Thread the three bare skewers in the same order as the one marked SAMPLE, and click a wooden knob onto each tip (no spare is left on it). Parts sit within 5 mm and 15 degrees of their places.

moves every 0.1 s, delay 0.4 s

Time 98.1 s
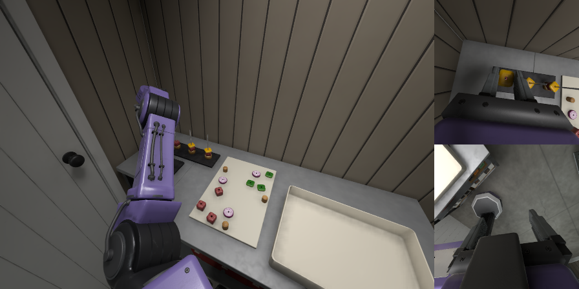C537 R626570193500600500558500419094e588557131 L441609449526581553590500456034e464549347 E555536

L500544500
L500558500
L500565500
L500558500e497528509
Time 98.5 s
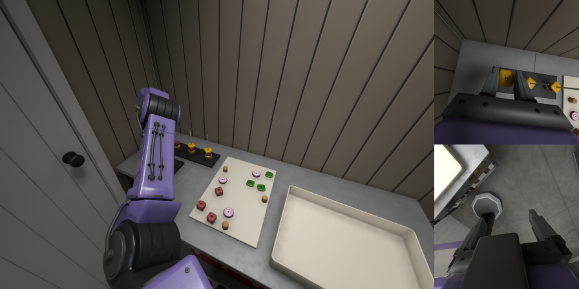C537 R626570193500600500558500419094e588557131 L441612449526581553590500456034e464550347 E555536

L500544500
L500525499
L500512499500500500511
hold
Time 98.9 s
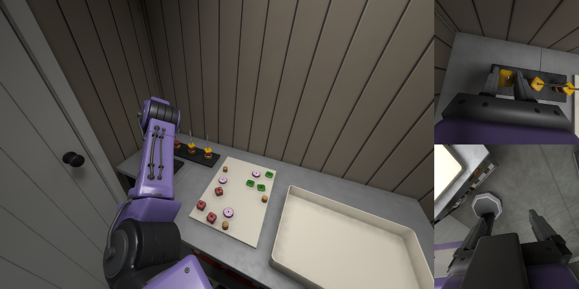C537 R626570193500600500558500419094e588557131 L441629449526581553590500456034e462557350 E555536

hold
hold
hold
hold
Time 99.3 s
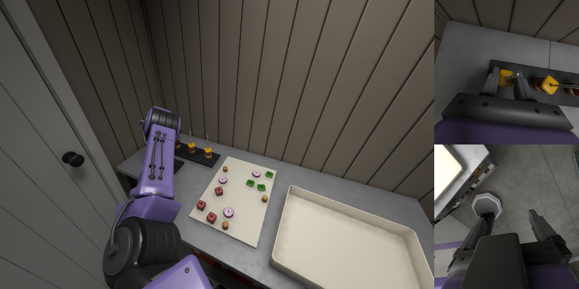C537 R626570193500600500558500419094e588557131 L441637449526581553590500456045e462561351 E555536

L500487500
L500472500
L500448500
L500431499
L502425497
L506431493e513466486
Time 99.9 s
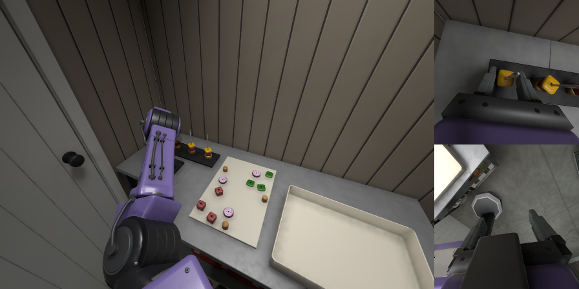C537 R626570193500600500558500419094e588557131 L441636449526581553590500456045e462559350 E555536

L519455481499502501500
L533480468498506501507
L548504454497510502500
L558518445497513502500e540464472
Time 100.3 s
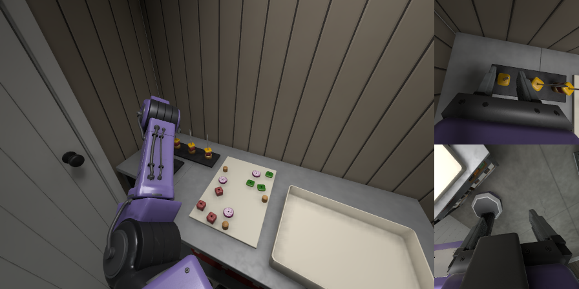C537 R626570193500600500558500419094e588557131 L442617449526581553590500456045e464549347 E555536

L565525438496516502500e541468470
L567529435496517503500e540473470
L568530434495518503500e537477470
L568530434495518503500e535480470
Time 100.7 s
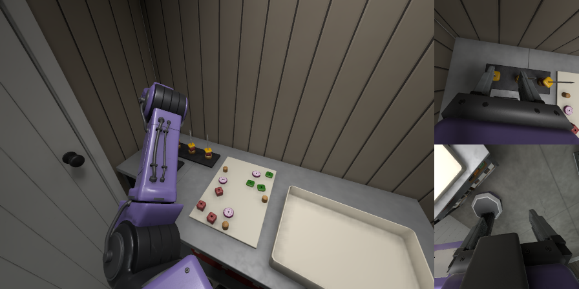C537 R626570193500600500558500419094e589557131 L454611438529582550586500449052e474538340 E555536

L567530434495518503500e534484471
L567530434496518503500e533487471
L567530434496518503500e532490470
L566530435497517503500e530492471
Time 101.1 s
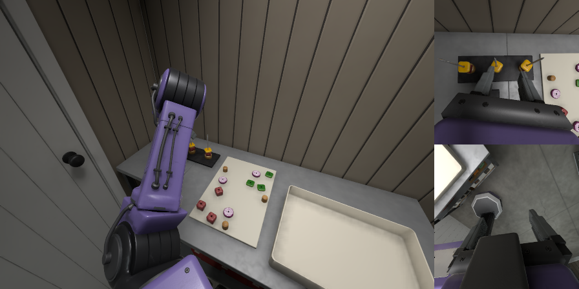C537 R626570193500600500558500419094e588557131 L474619419534584541576501435052e486530331 E555536

L559528441497514503500e527495474
L550526450498511502500e522497479
L536526464
L524527476
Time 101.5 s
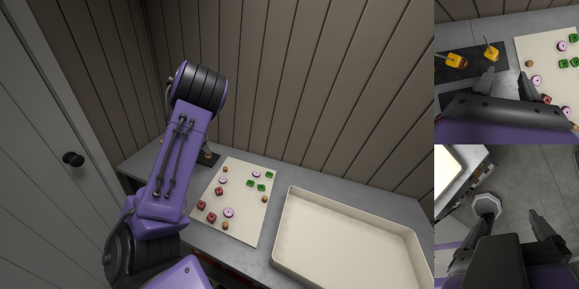C537 R626570193500600500558500419094e588557131 L491627402538587533565501424052e496526322 E555536

L513529486
L506528493
L502521497499500500500
hold
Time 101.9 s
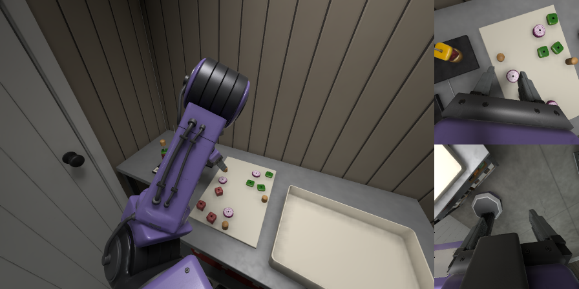C537 R626570193500600500558500419094e588557131 L506634388539588527556501417052e501526317 E555536

hold
hold
hold
hold
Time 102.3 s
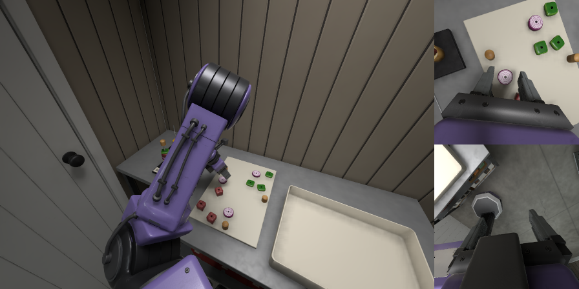C537 R626570193500600500558500419094e588557131 L509642385539588526556500417052e502528320 E555536

L499508500
L499515499
L499522499e503512513
L499523500500500500497
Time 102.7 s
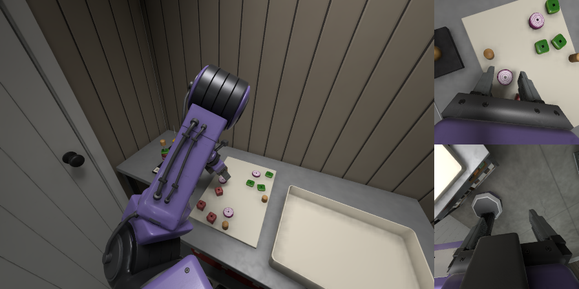C537 R626570193500600500558500419094e588557131 L509643385539588526556500417052e501528321 E555536

L500519500
L500514500
L500508500500500500497
hold
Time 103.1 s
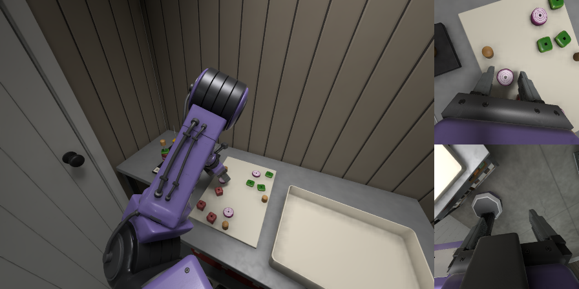C537 R626570193500600500558500419094e588557131 L509648385539588526556500417052e502531324 E555536

L500501500500500500497
L500500500
L500500500500500500497
hold
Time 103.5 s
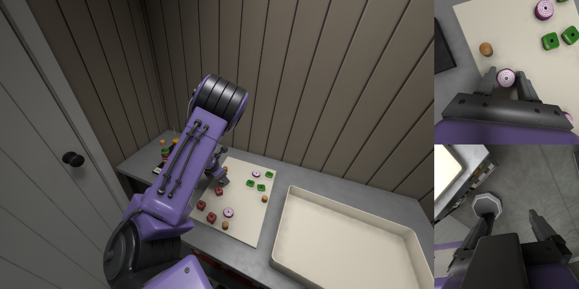C537 R626570193500600500558500419094e588557131 L509652385539588526556500417046e502533326 E555536

L500500500500500500497
hold
L500500500500500500497
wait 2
L500488500
L499473501500500500497
L496451508e499477473
L492435517e498475469
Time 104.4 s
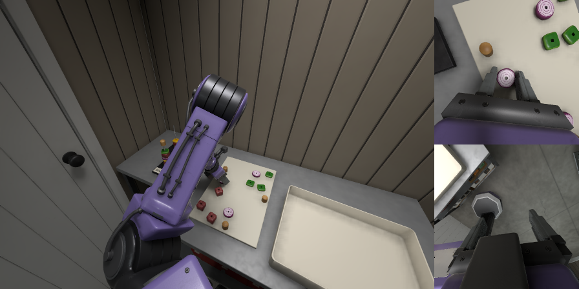C537 R626570193500600500558500419094e588557131 L509652385539588526556500417041e502533326 E555536

L486425529e497479473
L482423540
L477425549500499501500
L474430556
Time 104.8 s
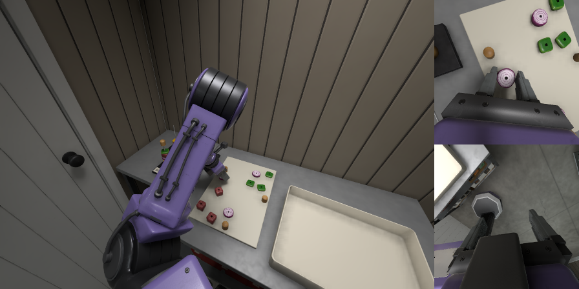C537 R626570193500600500558500419094e588557131 L508641387539588526556500417041e501528320 E555536

L470439563e479505523
L468451567500499500500e475513535
L469470564e474521541
L472488557e475524541
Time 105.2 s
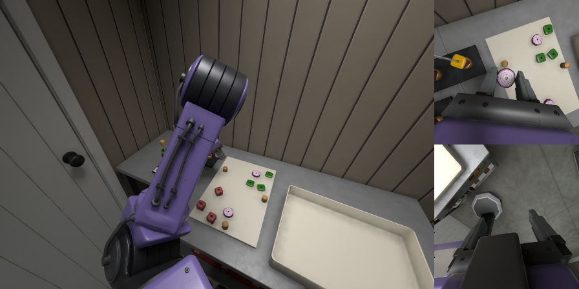C537 R626570193500600500558500419094e588557131 L502618400539588526556500417041e498524317 E555536

L479504542
L487513528
L494513514
hold
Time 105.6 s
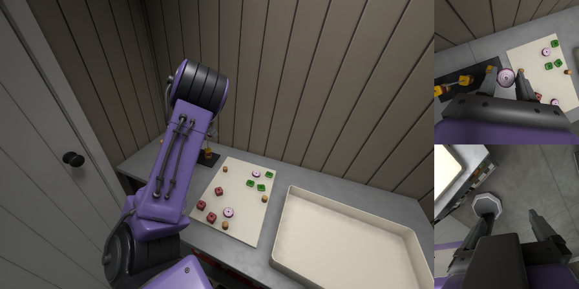C537 R626570193500600500558500419094e588557131 L493605419538589526557500418041e490528328 E555536

hold
hold
hold
L500503501
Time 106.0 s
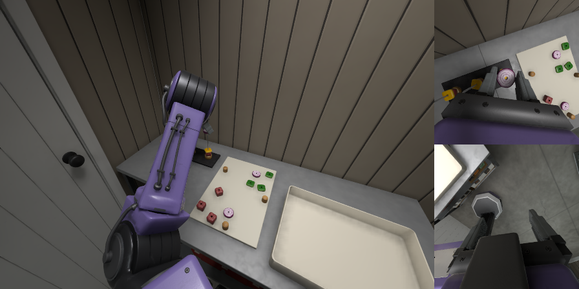C537 R626570193500600500558500419094e589558131 L489609426538589526557500418041e487533334 E555536

L501506501
L501511500
L501516500
L500528500
L500540500
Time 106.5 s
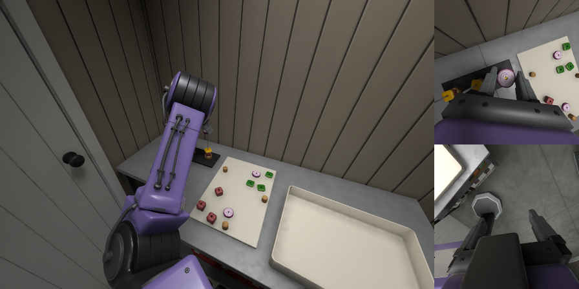C537 R626570193500600500558500419094e589558131 L489610426538588527557500418041e487534334 E555536

L500553500e502521515
L500558500e502524516
L500552500e502523515
L499539500
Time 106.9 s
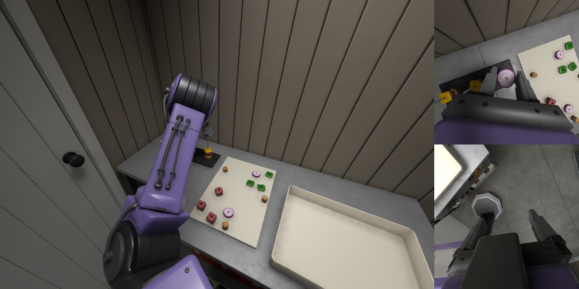C537 R626570193500600500558500419094e588558131 L490617426539588527557500418041e487536336 E555536

L499523499
L499511499500500500511
L500504499
hold
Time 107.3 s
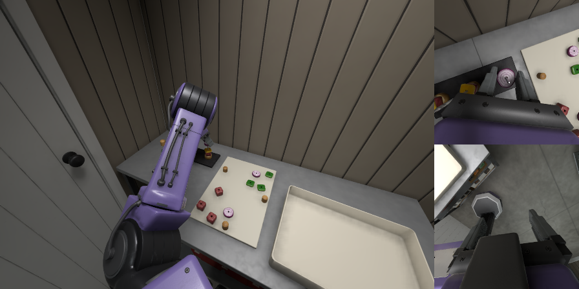C537 R626570193500600500558500419094e588557131 L490631426539588526557500418041e487543341 E555536

hold
hold
hold
L496490498
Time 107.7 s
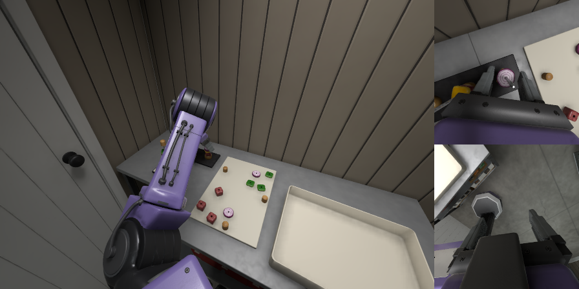C537 R626570193500600500558500419094e589557131 L490636426539588527557500418052e487544342 E555536

L491482494
L476476484
L463478473e489474484
L462482465
L474488462500501500500
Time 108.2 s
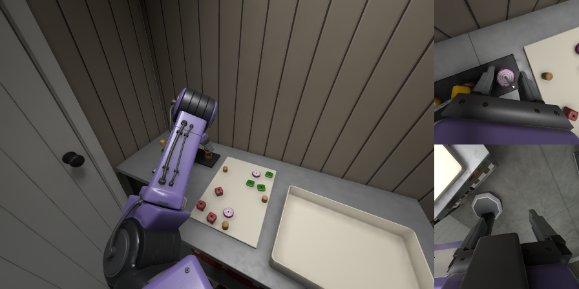C537 R626570193500600500558500419094e588557131 L488633425539588527557500418052e487543341 E555536

L504494466500503500500
L534500471500505500500
L561505476499508500500
L577508478499509500500e536497482
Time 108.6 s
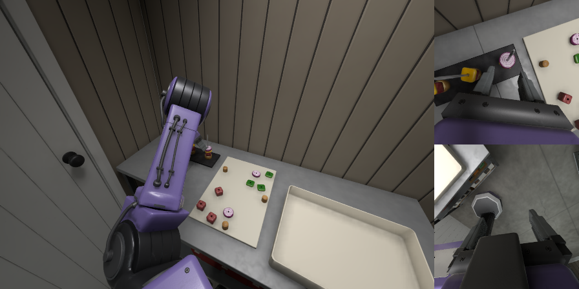C537 R626570193500600500558500419094e589557131 L479628417539588527557500418052e484535336 E555536

L584509479499510501500
L587510479500510500500
L588510478500510500500
L588510478500510500500e536508483
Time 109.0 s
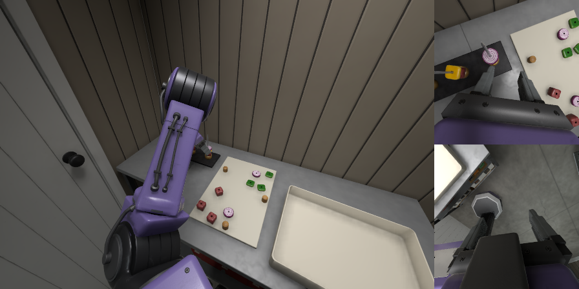C537 R626570193500600500558500419094e588557131 L492628409540588524551500414052e490531330 E555536

L588509479500510500500e536511483
L586509479500509500500e535513484
L577510481500508499500e530514487
L564511484
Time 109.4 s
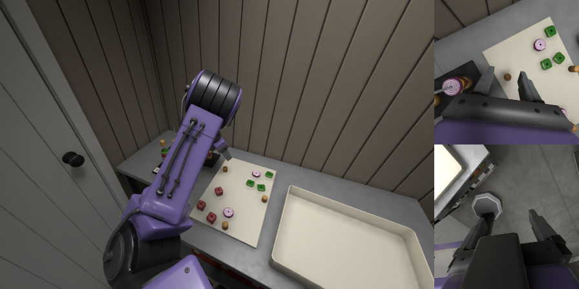C537 R626570193500600500558500419094e588557131 L518631403542588520542500409052e502532325 E555536

L546515489500503499500
L530519493
L517523496
L508524498
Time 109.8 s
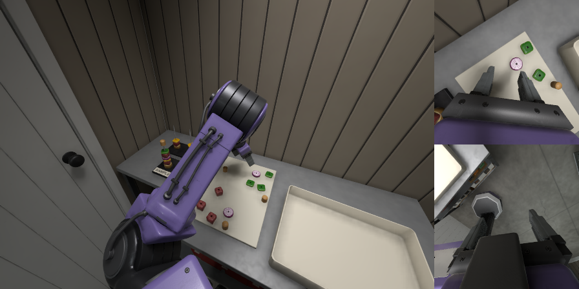C537 R626570193500600500558500419094e588557131 L543634397544589516534500406052e511536321 E555536

L503519500
hold
hold
hold
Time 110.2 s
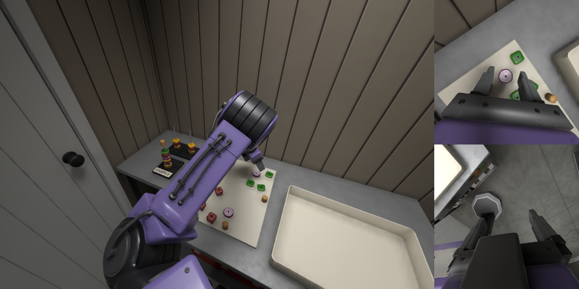C537 R626570193500600500558500419094e588557131 L551640395544588516533500406052e515540321 E555536

hold
L499507499
L498515499
L498522499e503512507
